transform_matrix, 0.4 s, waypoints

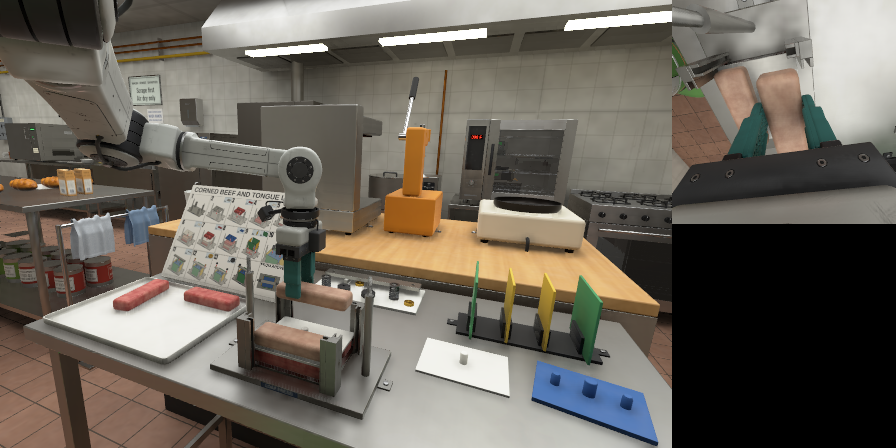R 693 -29 136, 0 0 -100, 100 5 0, 42. Base. Camera 159 -352 400, 88 41 -22, 43 -90 3
matrix: -0.046 0.999 0.002 0.693 0.999 0.046 0.004 -0.029 0.004 0.002 -1.000 0.136; gripper: 0.042
base: 0.000 0.000 0.000

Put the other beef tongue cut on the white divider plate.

matrix: -0.046 0.999 0.002 0.692 0.999 0.046 0.002 -0.029 0.002 0.002 -1.000 0.104; gripper: 0.032
